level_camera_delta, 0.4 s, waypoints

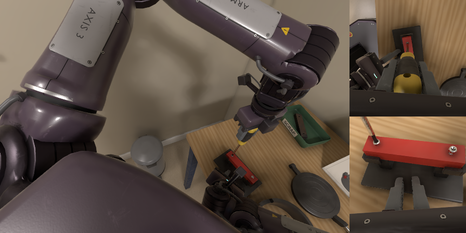R 208 623 185, 49 69 54, 74 0 -67, 13. L 216 428 250, 0 100 0, 94 0 33, 32. Base. Camera 1508, 0 81 59, 100 0 0

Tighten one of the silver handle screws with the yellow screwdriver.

R501507499499500501500 L503503499500600500468 B500500500
